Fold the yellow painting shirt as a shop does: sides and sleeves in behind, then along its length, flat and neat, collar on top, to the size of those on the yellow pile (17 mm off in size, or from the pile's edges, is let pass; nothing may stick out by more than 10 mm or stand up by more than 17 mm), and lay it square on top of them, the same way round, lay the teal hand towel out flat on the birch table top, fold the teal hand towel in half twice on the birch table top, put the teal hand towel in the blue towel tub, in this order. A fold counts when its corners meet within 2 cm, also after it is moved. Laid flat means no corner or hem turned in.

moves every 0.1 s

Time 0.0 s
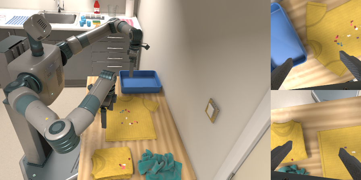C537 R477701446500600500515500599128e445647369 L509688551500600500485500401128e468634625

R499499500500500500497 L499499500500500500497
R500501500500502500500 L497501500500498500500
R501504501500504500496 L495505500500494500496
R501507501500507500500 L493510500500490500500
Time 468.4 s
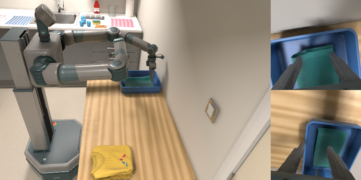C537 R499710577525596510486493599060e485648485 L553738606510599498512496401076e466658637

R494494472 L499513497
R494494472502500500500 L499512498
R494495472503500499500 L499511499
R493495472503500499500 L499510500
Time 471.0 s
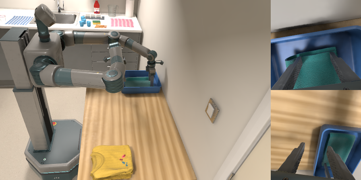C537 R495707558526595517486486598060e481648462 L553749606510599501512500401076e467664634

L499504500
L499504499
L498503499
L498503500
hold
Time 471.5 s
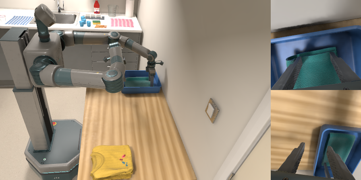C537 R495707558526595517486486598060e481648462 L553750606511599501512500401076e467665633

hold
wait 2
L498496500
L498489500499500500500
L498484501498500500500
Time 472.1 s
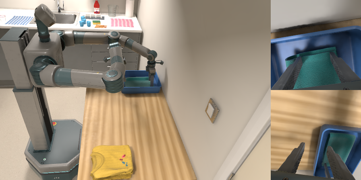C537 R495708558526595517486486598060e481648462 L553748606510599501512500401076e467664634

Re500501500 L497481502e499490503
L497480503498500499500
R498499500 L497480503497500499497
L497481504494500499500
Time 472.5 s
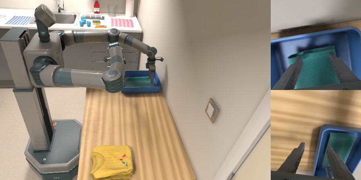C537 R495707558526595517486486598060e481648462 L553742607511599498512497401073e466660637

L497481505491500499497
L496481507490500499500
L495481510489501498496
L494481512489501498500
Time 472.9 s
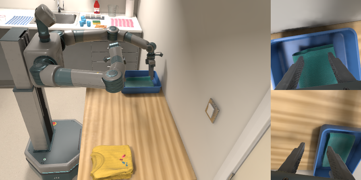C537 R495707558526595517486486598060e481648462 L552736609513598486512485402066e464658645

L493482514488501498497
L493482516488500498500
L492482518488500499497
L492482521488501499500e486502523
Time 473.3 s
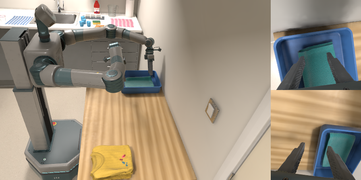C537 R495707558526595517486486598060e481648462 L550730615514595472511471405060e459659656

L491483521489501499500
L494487515
L496493507496500499500
hold
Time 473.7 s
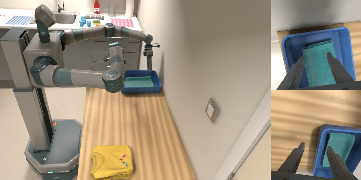C537 R495707558526595517486486598060e481648462 L549726620515592464510462408060e455658663

hold
hold
hold
L496496504497500500500
L495493509493501499500
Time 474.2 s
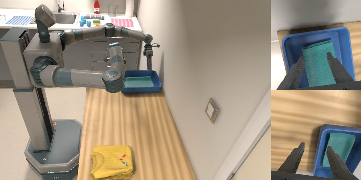C537 R495707558526595517486486598060e481648462 L548726621515591462510461409060e455659664

L493490515489501498500
L492488518487501497500
L492486520485500497500
L492486519485500498500
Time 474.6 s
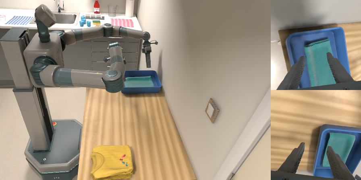C537 R495707558526595517486486598060e481648462 L546722628517584448508447416060e450662671

L492487518486501498500
L493489514489501498500
L495493509493501499500
hold
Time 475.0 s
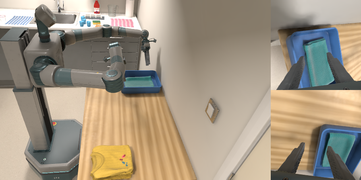C537 R495707558526595517486487598060e481648462 L545719632518577438506436423060e447666675

L498498500499500500500
hold
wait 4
L499498498
hold
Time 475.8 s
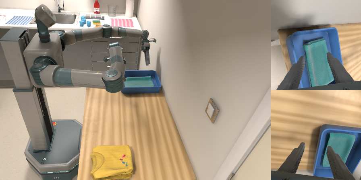C537 R495707558526595517486486598060e481648462 L544719632518576438506436423060e447666675

hold
hold
L502502489506499501505
L506505480511499502511
L509507473516499502500e519484476
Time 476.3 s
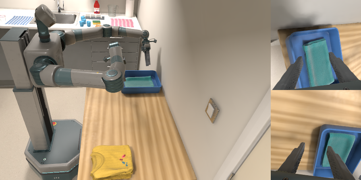C537 R495707558526595517486487598060e481648462 L545720630517580442507440420071e448665673

L509508473517499502506e521483473
L508509475518499502500e520482471
L507511478517499502505
L506511480517499502500
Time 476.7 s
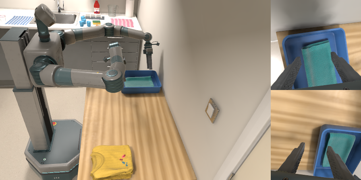C537 R495708558526595517486487598060e481648462 L548723621515590460510458410082e454659665

L506511482517499502506
L505511484518499503500
L504511485517499503500
L504512486514499502500
